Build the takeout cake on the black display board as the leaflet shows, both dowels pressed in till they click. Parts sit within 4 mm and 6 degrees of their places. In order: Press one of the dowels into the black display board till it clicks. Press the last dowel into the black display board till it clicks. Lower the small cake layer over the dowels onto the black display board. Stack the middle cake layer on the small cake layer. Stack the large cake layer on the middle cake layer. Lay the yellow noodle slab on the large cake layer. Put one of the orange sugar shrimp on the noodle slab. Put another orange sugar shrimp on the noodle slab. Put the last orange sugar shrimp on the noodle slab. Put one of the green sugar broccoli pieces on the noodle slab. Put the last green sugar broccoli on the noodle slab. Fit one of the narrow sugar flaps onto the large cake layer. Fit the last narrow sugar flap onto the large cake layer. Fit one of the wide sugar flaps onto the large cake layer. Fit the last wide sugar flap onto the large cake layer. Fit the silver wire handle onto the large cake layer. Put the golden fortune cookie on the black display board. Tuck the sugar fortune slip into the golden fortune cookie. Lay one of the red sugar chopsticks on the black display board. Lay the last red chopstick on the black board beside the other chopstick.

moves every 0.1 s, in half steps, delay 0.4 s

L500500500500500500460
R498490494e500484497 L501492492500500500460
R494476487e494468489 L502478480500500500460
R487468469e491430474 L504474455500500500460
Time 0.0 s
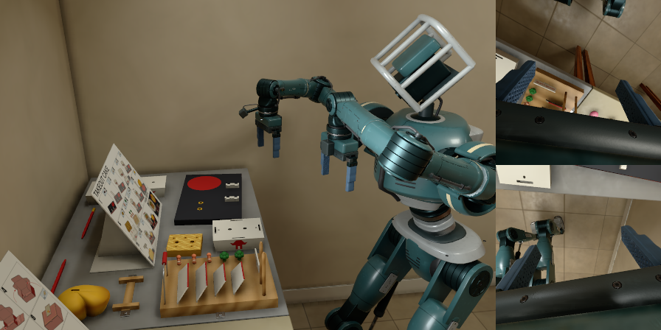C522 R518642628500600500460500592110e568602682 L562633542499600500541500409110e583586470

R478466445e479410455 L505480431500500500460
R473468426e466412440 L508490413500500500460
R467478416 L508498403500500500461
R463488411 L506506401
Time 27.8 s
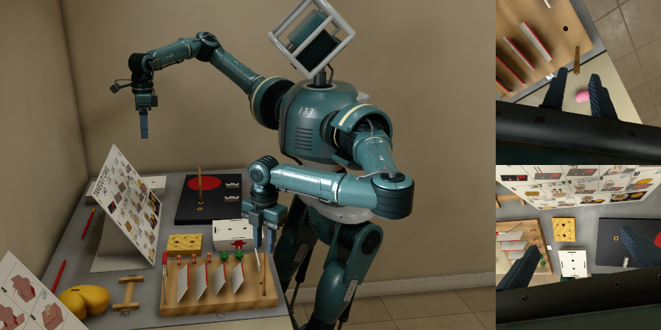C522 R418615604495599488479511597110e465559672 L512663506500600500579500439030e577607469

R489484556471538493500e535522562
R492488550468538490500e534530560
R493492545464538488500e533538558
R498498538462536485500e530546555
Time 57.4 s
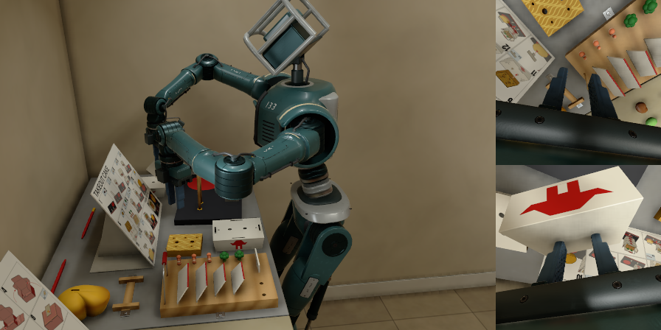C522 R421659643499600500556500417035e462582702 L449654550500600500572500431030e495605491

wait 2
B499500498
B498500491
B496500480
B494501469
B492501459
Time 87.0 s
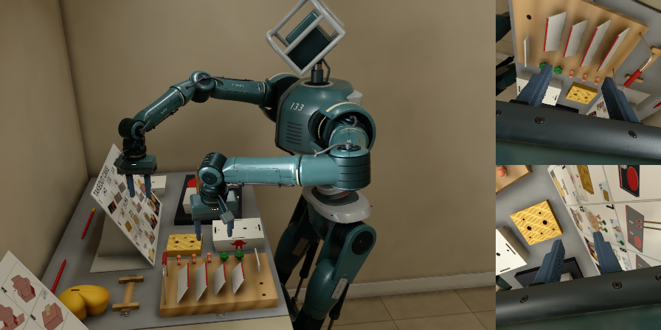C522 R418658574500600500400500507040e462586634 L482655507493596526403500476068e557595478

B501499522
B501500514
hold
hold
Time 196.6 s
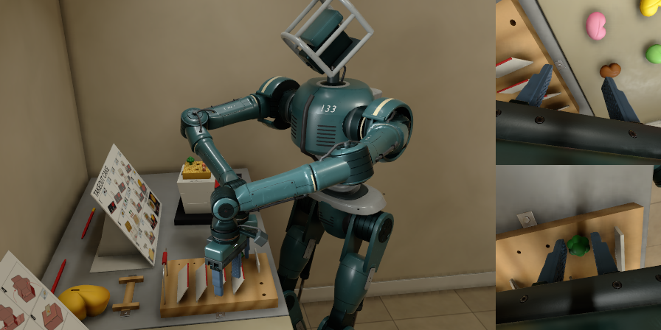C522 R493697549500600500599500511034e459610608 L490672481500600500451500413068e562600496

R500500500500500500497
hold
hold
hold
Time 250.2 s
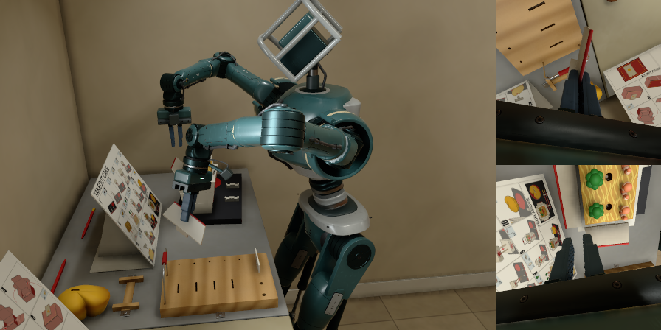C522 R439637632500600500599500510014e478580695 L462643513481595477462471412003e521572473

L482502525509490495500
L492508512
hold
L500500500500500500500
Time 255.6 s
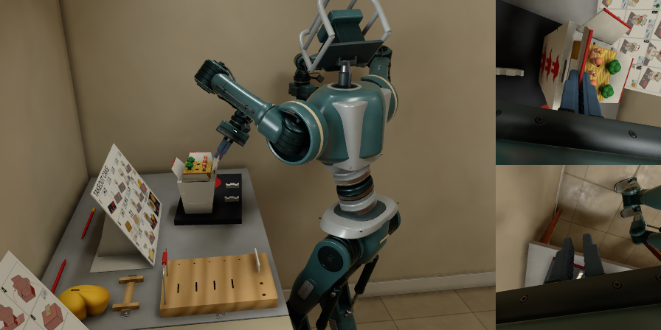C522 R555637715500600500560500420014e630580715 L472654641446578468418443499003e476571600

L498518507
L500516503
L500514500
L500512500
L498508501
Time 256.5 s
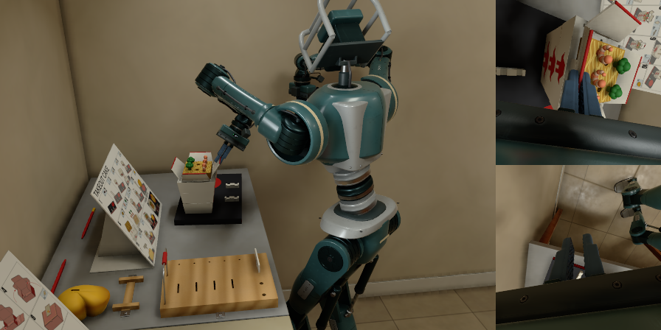C522 R555637715500600500560500420014e630580715 L472659642445578469418442500003e476574602

L500512500500500503500
L500514500
L500512500500500500511
hold
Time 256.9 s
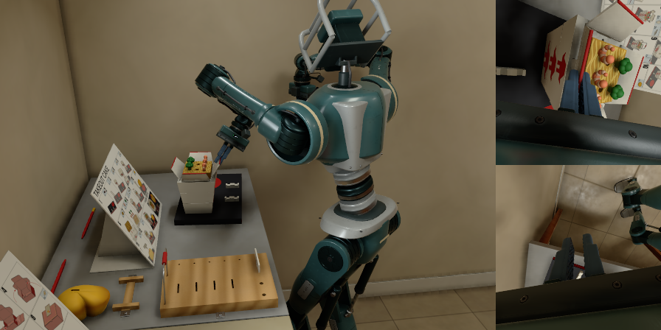C522 R555637715500600500560500420014e630580715 L472659642445578469418442500003e476574602

hold
L500500500
hold
hold
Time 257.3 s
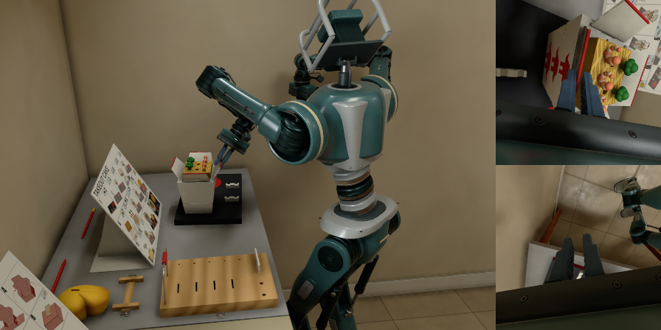C522 R555637715500600500560500420014e630580715 L472662642445577469419442500013e476576603

L512484505
L525464511500500500514
L534444503503498500500
L536434483506492501500
L516444448518480500500
L495462416528470500500e468452405
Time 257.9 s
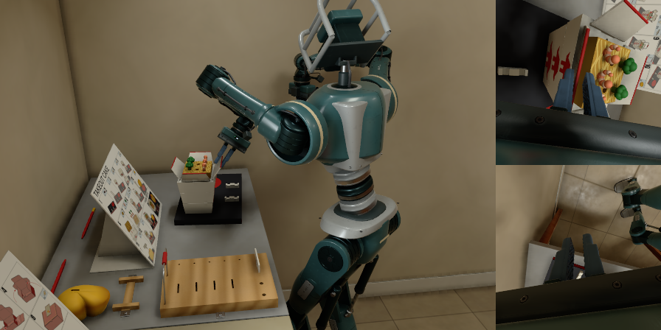C522 R555637715500600500560500420014e630580715 L474659643445577469419442500014e476575604

L481478402537460498500
L476488403540452498500
L476494408541446497500
L477498415542444494500
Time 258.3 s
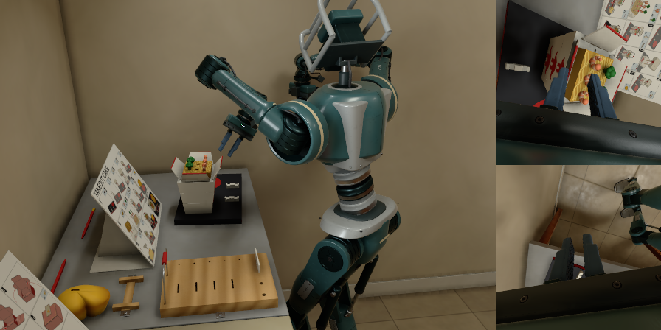C522 R555637715500600500560500420014e630580715 L479647636447580472420442486028e476567597

L476502418540444492500e472544350
L476502418536442491500e476578346
L475504417535440489500e495592343
L474504418534440488500
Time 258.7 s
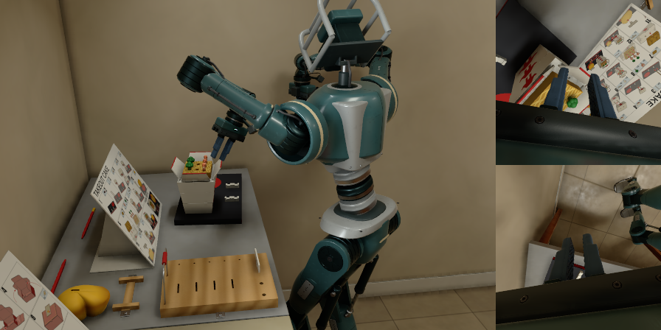C522 R555637715500600500560500420014e630580715 L474644615458589481432455441028e468562569

L475504417531440487500
L476506418528438484500
L475508420526438481500
L473508421523440481500
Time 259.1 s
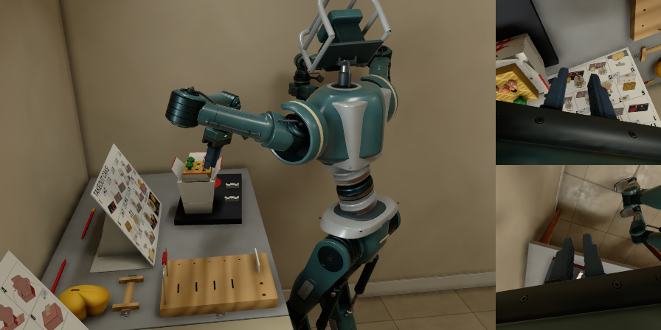C522 R555637715500600500560500420014e630580715 L469645597471595492465481408028e464577535

L474510418521438478500
L475510420519438476500e576578450
L472512419518436475500e572552461
L472512419514436473500e566526464
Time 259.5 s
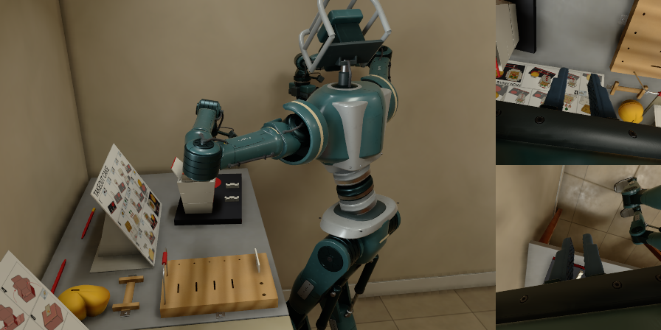C522 R555637715500600500560500420014e630580715 L463646579485599503510504401028e476600506

L474512418513438471500e557506471
L472512419509438470500e546492475
L473514421507438468500e536486481
L475518422506440466500e524476485
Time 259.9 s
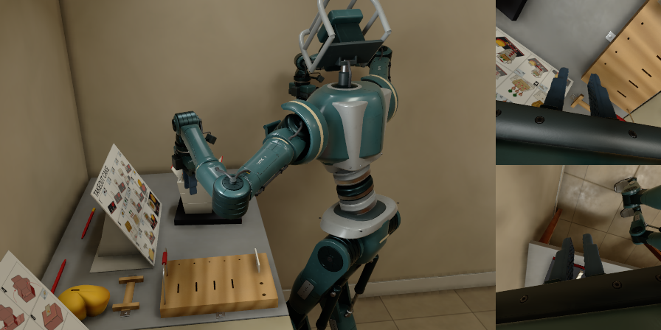C522 R555637715500600500560500420014e630580715 L458649561499599514556512418028e493618493

L473520421502440465500e512472490
L472522419501442463500e505468493
L471528415499446464500e494476499
L471538412497452468500e485488504
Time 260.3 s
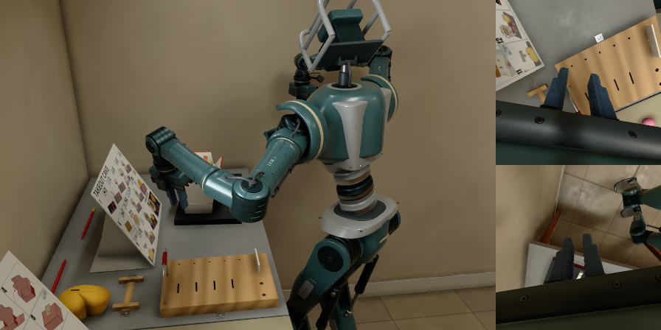C522 R555637715500600500560500420014e630580715 L452652543513596524589499454028e503618488

L477548423497464474500
L486556439496476483500
L496550467497486490500
L503538487
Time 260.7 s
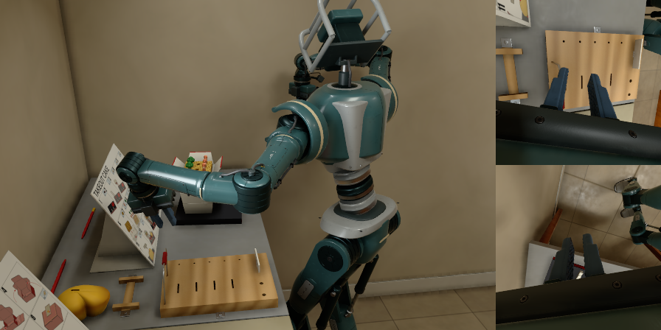C522 R555637715500600500560500420014e630580715 L447657524527590534596474495028e505612486

L502520499
hold
L500500500500500500500
hold
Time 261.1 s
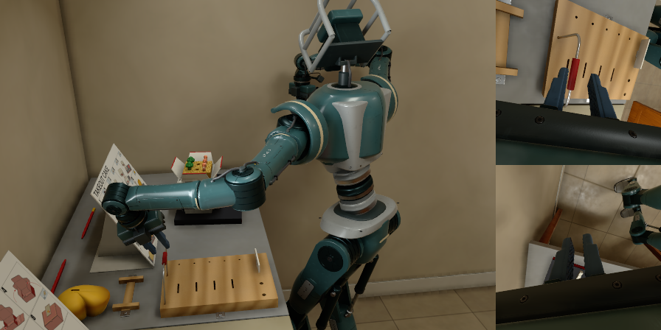C522 R555637715500600500560500420014e630580715 L445668513532587537592462511028e501610488

L500502500
L502510496497498500500
L506518492
L510524500
L509526508e509510498
L508524509
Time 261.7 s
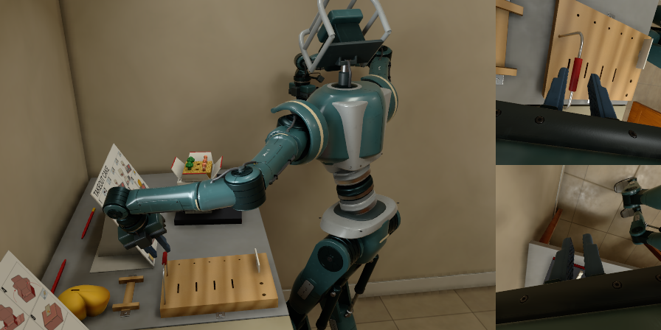C522 R555637715500600500560500420014e630580715 L445670513532587537592462511028e501610488

L506518508
L505510503
hold
hold
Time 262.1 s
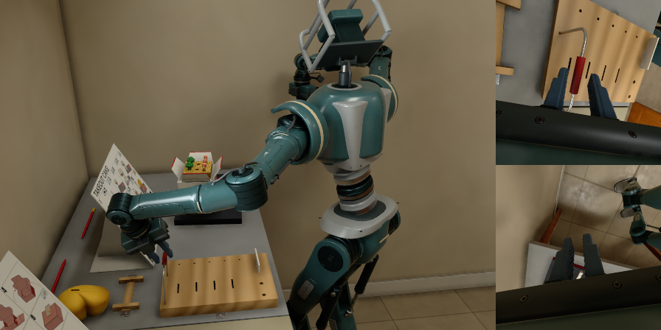C522 R555637715500600500560500420014e630580715 L446674513532588536592462512028e502611487

L498500501500500500472
hold
hold
hold
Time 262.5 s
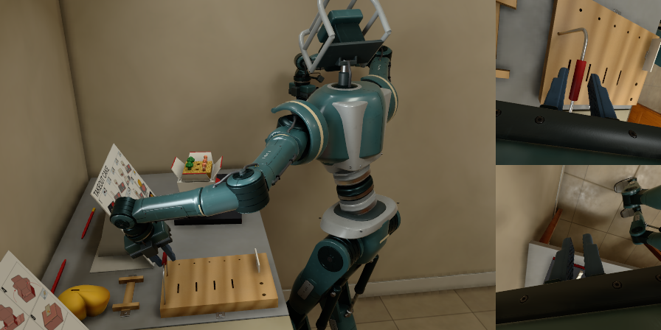C522 R555637715500600500560500420014e630580715 L448677514532588536592462512028e503612487

hold
hold
hold
hold
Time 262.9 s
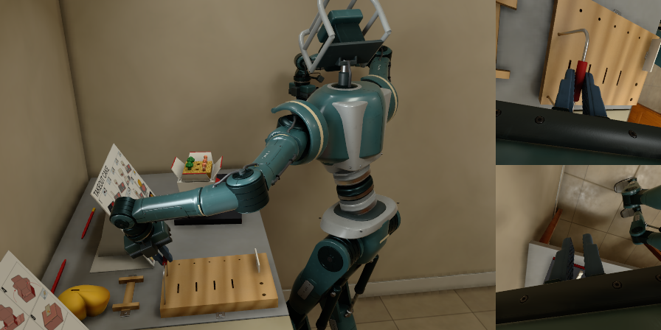C522 R555637715500600500560500420014e630580715 L447677514532588536592462512011e503612487

L500484500
L500466500
L503454500
L503448503
L501434520
L502420540
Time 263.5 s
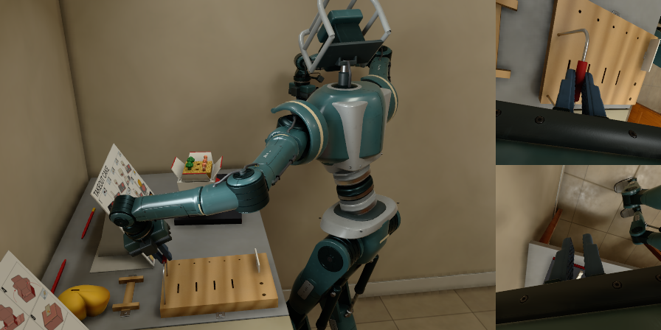C522 R555637715500600500560500420014e630580715 L447675514532588536592462512011e503612487

L506420560502502499500
L507426575502504499500e485478504
L506434583500504497500e478474508
L506440589
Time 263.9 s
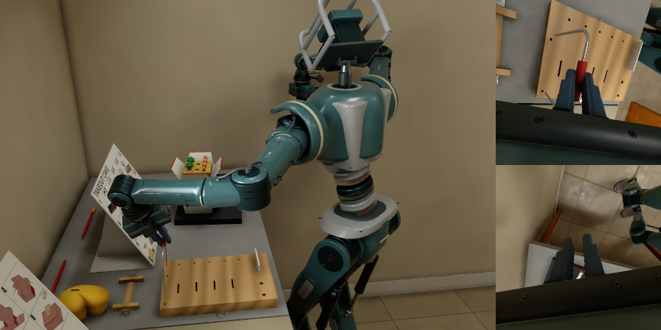C522 R555637715500600500560500420014e630580715 L447661517531588536592462513011e504610486

L506446591500502497500
L508450592502504499500
L508452595502504499500
L507454596
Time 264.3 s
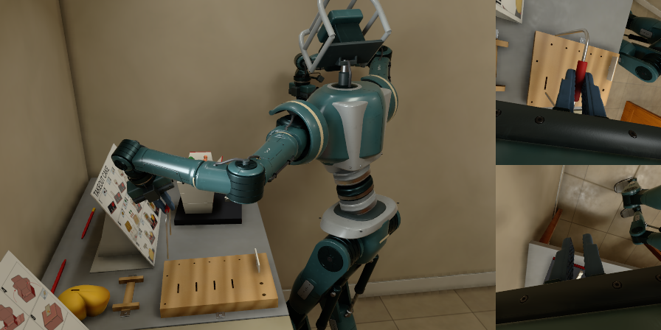C522 R555637715500600500560500420014e630580715 L448646534533588536592462511011e501606487

L507458596500504497500
L506460599
L508462600502502499500
L508466600502502499500
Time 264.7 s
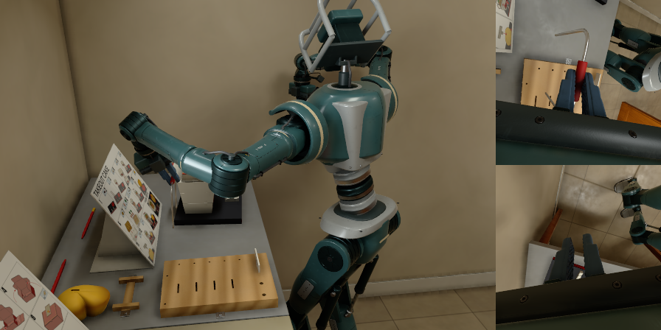C522 R555637715500600500560500420014e630580715 L450635555534587535592461509011e492604492

L508468600502504499500
L506472601
L506476601500502500500e452480571
L507480603500504500500
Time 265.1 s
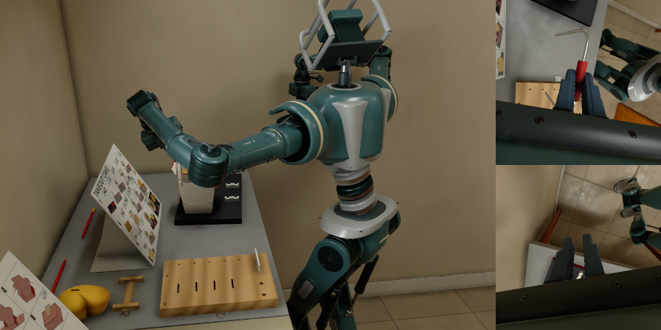C522 R555637715500600500560500420014e630580715 L451626576536587534591460507011e479602502

L507484606
L507490606502502499500
L507498606502502499500
L507506603502502499500
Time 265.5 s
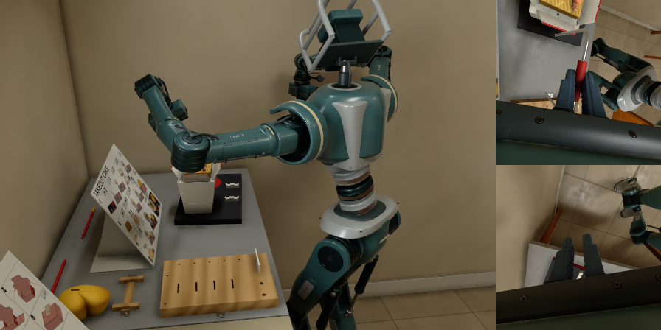C522 R555637715500600500560500420014e630580715 L452620599537587533591459504011e467599517

L508522600502502499500
L505538594
L504554574500502500500
L501564548
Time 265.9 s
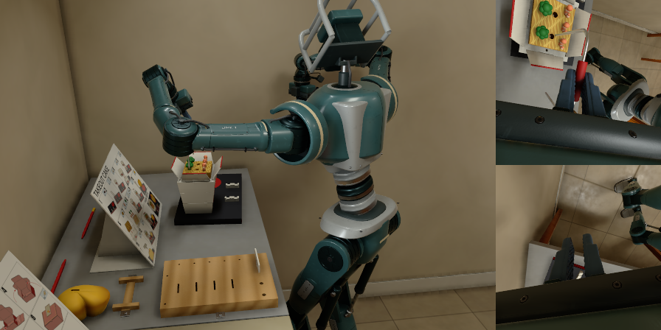C522 R555637715500600500560500420014e630580715 L454619622539586533591458502011e459596536

L500556526
L500540510
L500518503
hold
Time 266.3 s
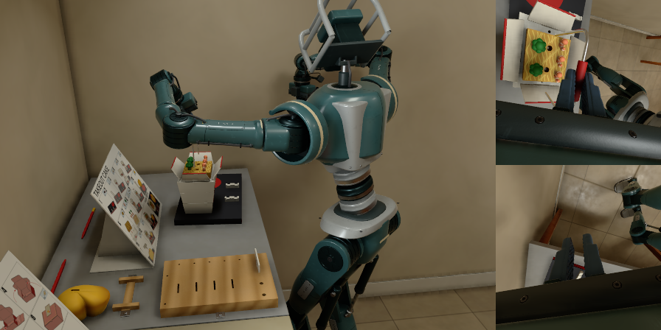C522 R555637715500600500560500420014e630580715 L455628641540586532591458501011e456597553

hold
hold
hold
L502510496e501500492
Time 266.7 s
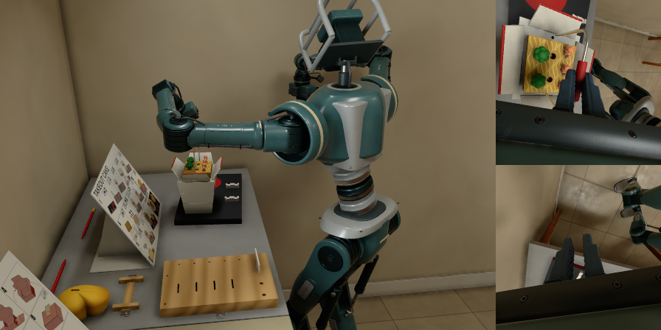C522 R555637715500600500560500420014e630580715 L455635643540586532591458501011e455600555

L504518492502500499500e502500483
L502518493e501502486
L500516497e501508492
L500516500
L500514500
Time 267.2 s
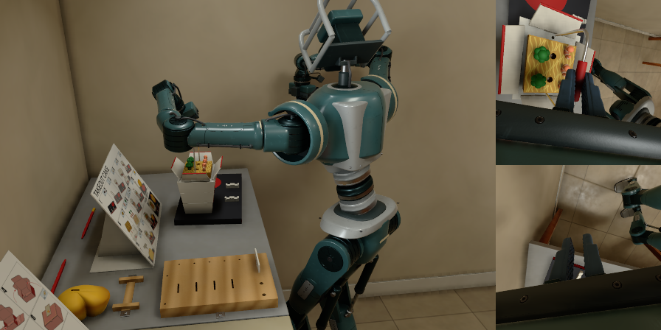C522 R555637715500600500560500420014e630580715 L455636643540586532591458501011e455600554

L500508500
L500502500500500500500
hold
hold
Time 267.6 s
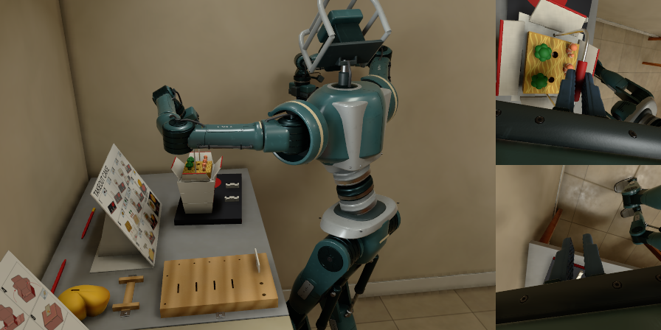C522 R555637715500600500560500420014e630580715 L456640642540585533590457500011e455602553

L500512500500500500509
L500522500501500502500
L500524500
L500518500500500500509
L500510500
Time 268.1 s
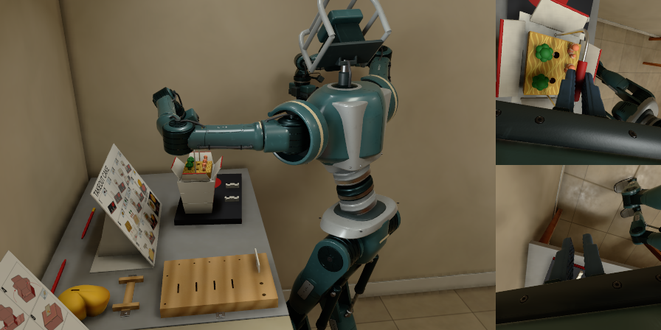C522 R555637715500600500560500420014e630580715 L455641642540585533591458500011e455602553

L501504502500500500517
hold
L500500500
hold
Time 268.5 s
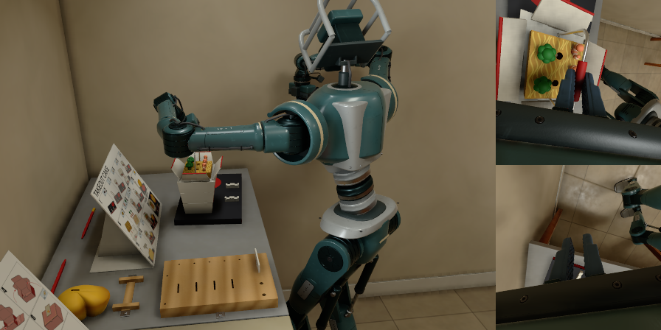C522 R555637715500600500560500420014e630580715 L456645642540586533591458500012e455604552

hold
hold
hold
hold
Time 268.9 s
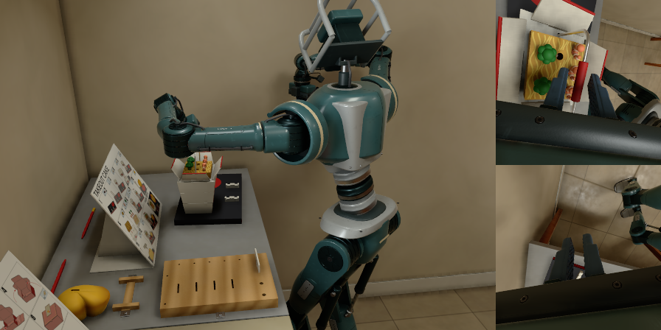C522 R555637715500600500560500420014e630580715 L456646642540586533591458500029e455604552

L500500500500500500497
L500500500500500500496
hold
L500500500500500500497
hold
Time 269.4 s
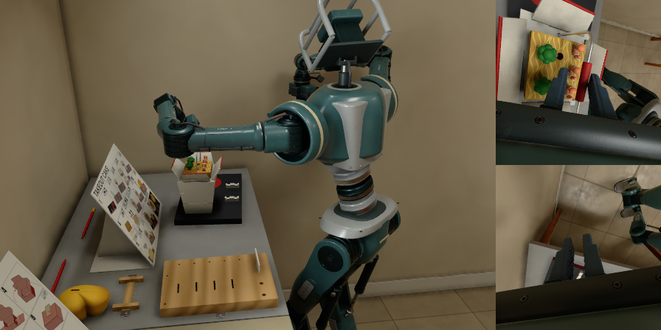C522 R555637715500600500560500420014e630580715 L456646642540586533591458500029e455604552

L500500500500500500497
hold
L500500500500500500497
hold
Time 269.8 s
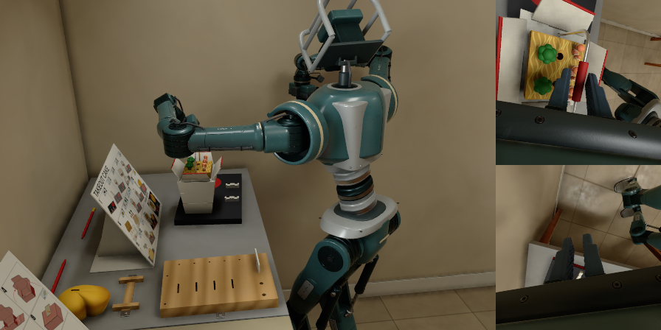C522 R555637715500600500560500420014e630580715 L456646642540586533591458500022e455604552

L500500500500500500497
hold
L500500500500500500497
hold
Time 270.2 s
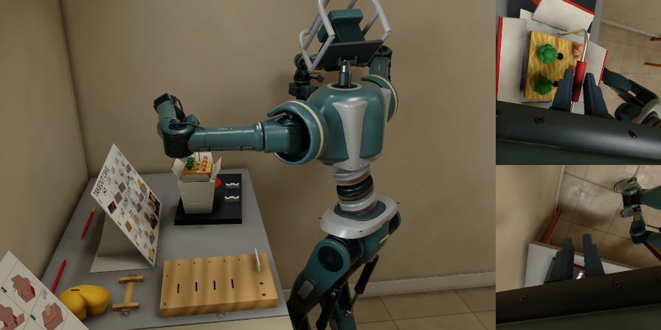C522 R555637715500600500560500420014e630580715 L456646642540586533591458500016e455604552

hold
L500500500500500500496
L500500500500500500509
hold
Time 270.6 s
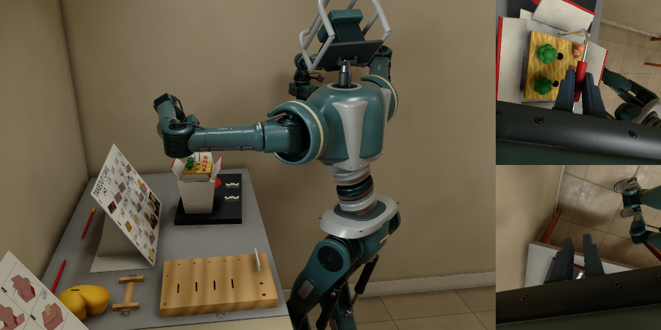C522 R555637715500600500560500420014e630580715 L456646642540586533591458500011e455604552

hold
hold
hold
hold
L500500500500500500517
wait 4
